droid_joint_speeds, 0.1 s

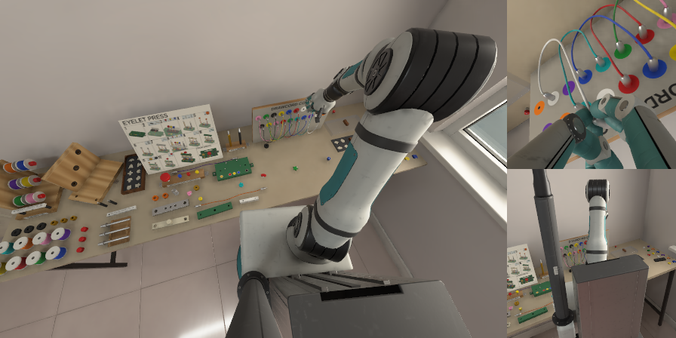R joints 22 19 109 28 31 -54, 632 -160 253, 45 9 -89, 87 17 46, 34, tips 0 28 100, 8 2 144, 13 17 146, -12 23 149, -8 1 144. Torso joints 709. Base. Camera 6 181 837, 48 -4 -88, -8 -100 0

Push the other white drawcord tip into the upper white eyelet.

[-0.02, 0.26, 0.02, 0.26, -0.25, -0.28, 0.80, 0.000, 0.000, 0.000, 0.000, 0.000, 0.000, 0.000, 0.000, 0.000, 0.000, 0.000, 0.000, 0.000, 0.000, 0.000, 0.000, 0.000, 0.000, 0.00]
